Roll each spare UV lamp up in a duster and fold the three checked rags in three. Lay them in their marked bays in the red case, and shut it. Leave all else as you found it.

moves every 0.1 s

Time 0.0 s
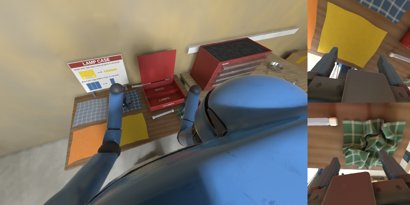C554 R570686370500600500585500553094e546648296 L448664351500600500585500553094e447630275 E468555

hold
B502501497
B508504490
L500500500 B516507480
B523510472
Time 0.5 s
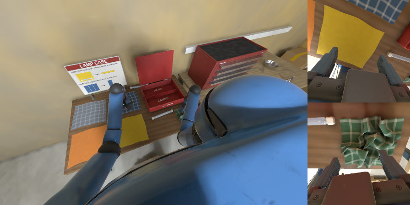C554 R569686370500600500585500553094e545648297 L447664351500600500585500553094e447630274 E468555

B528512466
B531513462
B531513460
B530512462
B526511467
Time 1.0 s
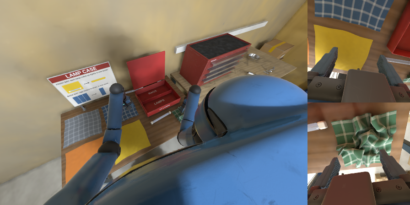C554 R570686370500600500585500553094e547648295 L448664351500600500585500553094e449630273 E468555

B521508473
B514506481
B506503491
hold
hold
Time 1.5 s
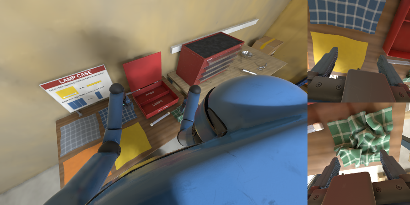C554 R570686370500600500585500553094e547648296 L448664351500600500585500553094e448630274 E468555

hold
hold
R499500501
hold
hold
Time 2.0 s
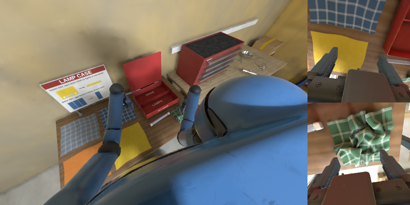C554 R570686369500600500585500553094e547648295 L448664351500600500585500553094e448630274 E468555

hold
hold
E504501
E524508
E554517
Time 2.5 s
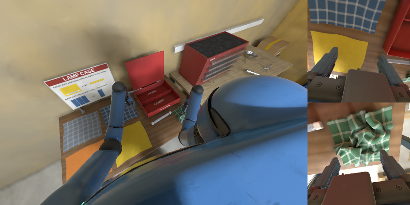C555 R577686366500600500588500548094e549648294 L454664354500600500588500548094e450630278 E471556

E581525
E590528
E577524
hold
hold
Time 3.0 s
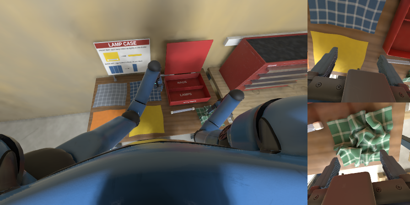C562 R621684329500600500599500511094e568646273 L502662365500600500599500512094e470628296 E493563

hold
hold
hold
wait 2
R496500501500496500500 L494506495500503500500
R491501502500493500496 L488513491500507500500
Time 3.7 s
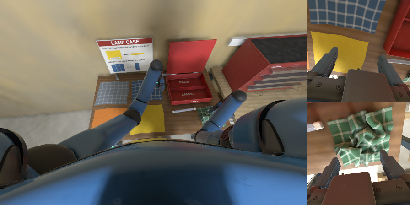C562 R622684328500600500599500512094e568646272 L503663364500600500600500508094e470629295 E494563

R488501502500491500500 L485517488500509500500
R487501503500489500493 L483519487500510500500
R486501503500488500500 L481520485500511500500
R485502504500488500493 L481520484500512500500
R484502504500487500500 L480519483500513500500
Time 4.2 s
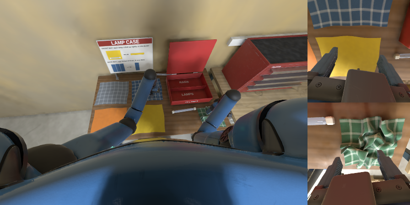C562 R614685330500600500595500533083e565647270 L494674356500600500599500488094e463637286 E494563

R483502504500486500497 L478516481500514500494
R482502504500485500500 L476513480500514500500
R481502504500484501496 L475511479500515500488
R481503504500484501500 L475511478500516500500
R480503505501483500496 L475510477500516500494
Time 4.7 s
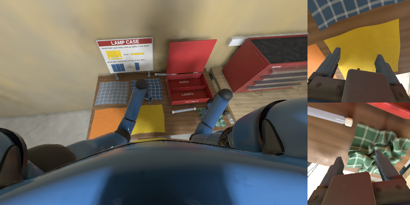C562 R604687332500600499581500559076e561648268 L481681345501600500592500460082e455644272 E494563

R480502505501483500500 L473510476500516501500
R480502505500483500496 L473509476500516501493
R480503505500483500500 L473509475500516500500
R479503505500483500496 L473509475500517500494
R479503505500483501500 L473508475500517500500
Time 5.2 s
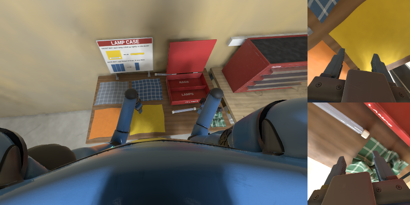C562 R593688335501600500557500582064e558648266 L466687331501600501575500434063e448648256 E494563

R480503505500483501496 L473507475500517501494
R480502505500483500500 L473506475500516501500
R480502504500483500496 L473506475499516500494
R481502504500484500500 L474505475499516500500
R482502505500484500497 L475505476500515501495
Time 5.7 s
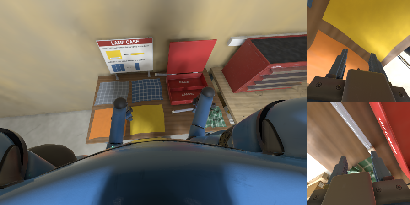C562 R582690338500600500528500596056e556648264 L451690318501600500550499414051e445649240 E494563

R482502505501485501500 L476504477500515501500
R483503504500486501497 L477503477500514500495
R484502504500486500500 L479502478500513500500
R485502504500487500497 L480502480500513501496
R486502503500488500500 L481501481500512501500
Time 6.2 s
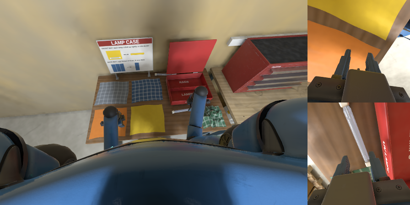C562 R573691340500600500500500600047e554648264 L438692305500600500526500403037e447647227 E494563

R487502503500489500500 L483501482500510500497
R488501503500490501500 L485500484500509500500
R490501502500492501500 L487500487500508501500
R495501501 L492500492500505501500
R499500501500499500497
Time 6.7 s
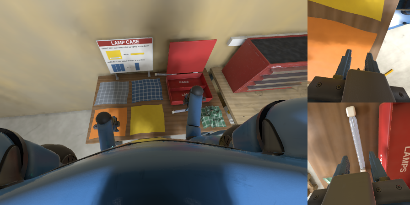C562 R567692342500600500484500599047e554648265 L431692298500600500510500401034e451646221 E494563

R500500500501500500497
R500500500
R500500500500500500500
L500500500
hold
hold
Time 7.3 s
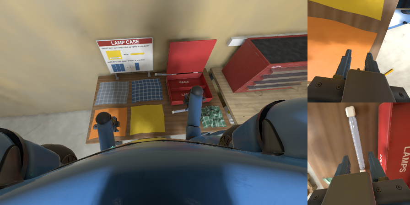C562 R567692342500600500484500599044e554648264 L431692298500600500510500401034e451646221 E494563

R500504500
R500509499
R500513499
R500514500
R500516499
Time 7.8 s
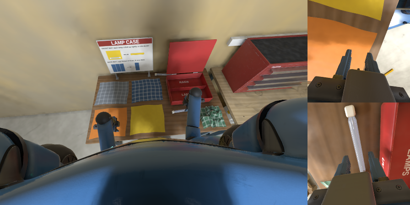C562 R567697342500600500484500599044e554649263 L431692298500600500510500401034e451646221 E494563

R500517499500500500497
R501518499
R501518500
R500516500
R500514500500500500496
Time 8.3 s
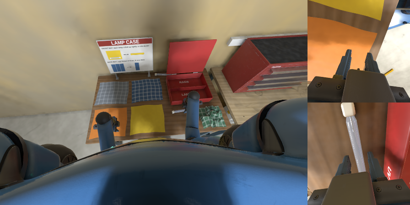C562 R567707341500600500484500599041e553649263 L431692298500600500510500401034e451646221 E494563

R500513499
R500511499
hold
R500501500
hold
hold
R500500500500500500497
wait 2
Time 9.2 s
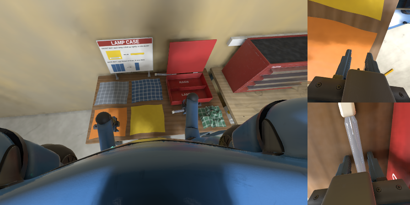C562 R567712341500600500484500599040e553649263 L431692298500600500510500401034e451646221 E494563

hold
hold
R500499500500500500497
hold
R500500500500500500497
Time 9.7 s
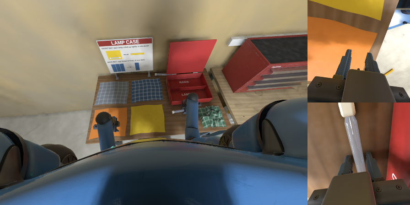C562 R567712341500600500484500599034e553649263 L431692298500600500510500401034e451646221 E494563

hold
R500500500500500500497
hold
R500499500500500500497
hold
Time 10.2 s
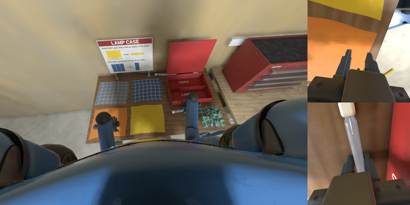C562 R567712341500600500484500599025e553649263 L431692298500600500510500401034e451646221 E494563

R500500500500500500497
hold
R500500500500500500497
hold
R500500500500500500497
hold
R500500500500500500497
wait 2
R496492498
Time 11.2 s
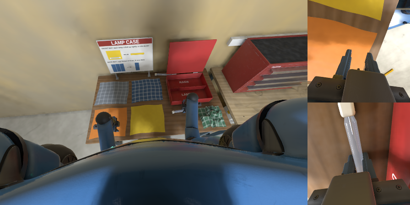C562 R567712341500600500484500599020e554649263 L431692298500600500510500401034e451646221 E494563

R492485497
R489483496
R487483495
R485486494
R482491493
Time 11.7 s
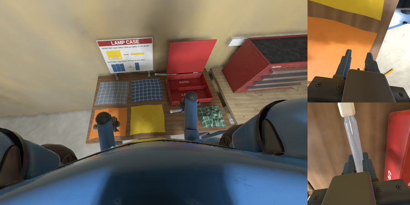C562 R561704339500600500484500599020e553649260 L431692298500600500510500401034e451646221 E494563

R479494492500501500500
R476495490
R473495489
R470495488500501500500
R468496487
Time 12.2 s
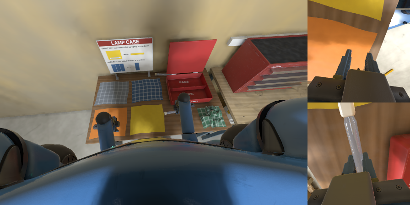C562 R547701333500600500486500599020e552649254 L431692298500600500510500401034e451646221 E494563

R467497486500501501500
R466498486500501501500
R466498486
R465499487500501500500
R465500487
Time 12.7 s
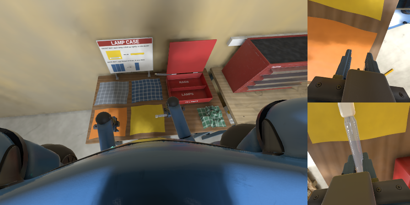C562 R528700326501600500487500599020e554649250 L431692298500600500510500401034e451646221 E494563

R465500487499501501500
R464501487499501501500
R464502488500501501500
R464502488500501501500
R465503488500501500500
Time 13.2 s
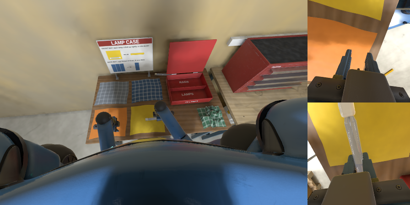C562 R508700319500600500489500599020e553649253 L431692298500600500510500401034e451646221 E494563

R468504489500501500500
R471504491500501501500
R473504492
R477505494500501501500
R481506495
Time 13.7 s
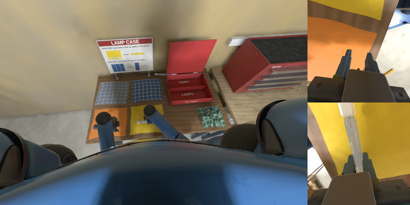C562 R492703314500600501491499600020e549649257 L431692298500600500510500401034e451646221 E494563

R485509496
R488512498
R491515498
R493516499
R496509500
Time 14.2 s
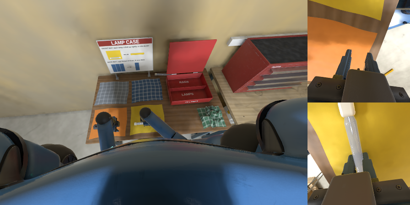C562 R486711312500600500491500600020e546649260 L431692298500600500510500401034e451646221 E494563

R499502500
hold
hold
hold
R502500500
R503501500
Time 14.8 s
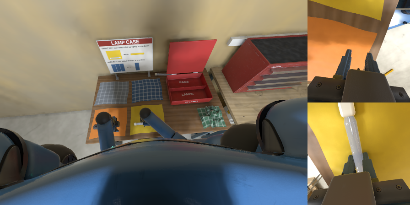C562 R486711312499600500491500600020e546649260 L431692298500600500510500401034e451646221 E494563

R502501500
R501500500
hold
hold
R500500500500500500514
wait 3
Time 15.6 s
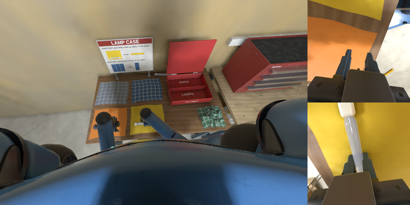C562 R486712312499600500491500600027e547649259 L431692298500600500510500401034e451646221 E494563

hold
hold
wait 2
R500493500 L503501500
R501487500 L506502499
R501484499 L510503499
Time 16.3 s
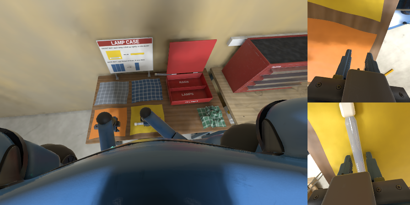C562 R487709313499600500491499600034e547649259 L432692297500600500510500401034e450646220 E494563

R502484498 L513504499
R503488498 L517505499
R506493497 L521506499
R514497493 L528508499
R523499489 L534510499
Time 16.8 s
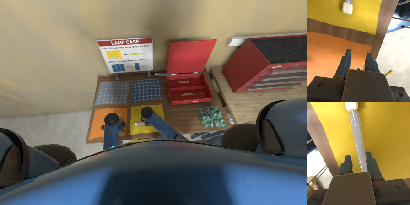C562 R490703311499600500491500600034e550649257 L443696297500600500510500401034e446645217 E494563

R529500485 L537511500
R531500482 L538511500
R526501484 L534512500
R519502488 L528513500
R512506491499499499500 L522514500
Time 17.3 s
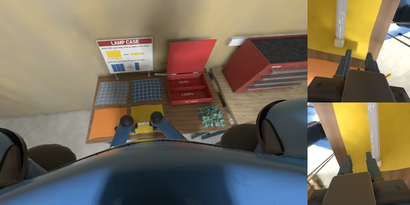C562 R504704303499600500492499600034e561648246 L461703297499600500510501401034e437646221 E494563

R508510494499499499497 L518514500500500499497
R505512495500499500500 L514513500
R503511496 L510511500500500499497
R501507498 L506506500
hold
